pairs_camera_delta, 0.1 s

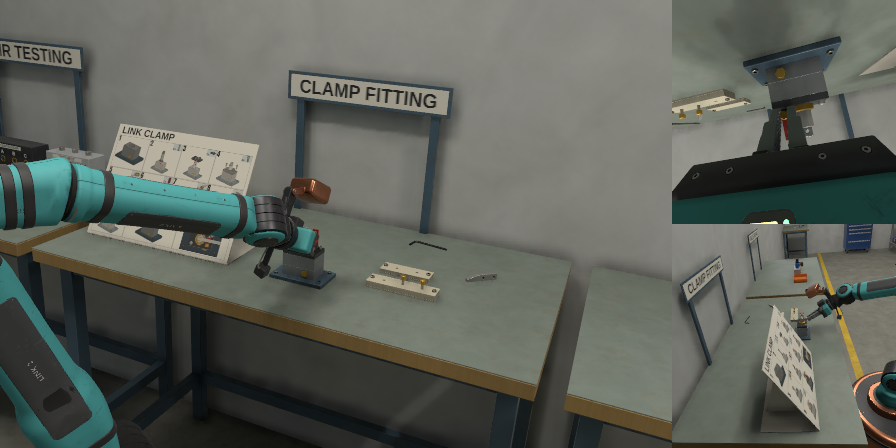R -67 56 1426, 32 28 91, -91 -19 37, 11. Camera 1482, 5 -94 -34

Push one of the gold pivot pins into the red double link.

position x=+3 y=-2 z=+5 rotation rx=+0.0 ry=+0.1 rz=+0.0 grip=-10
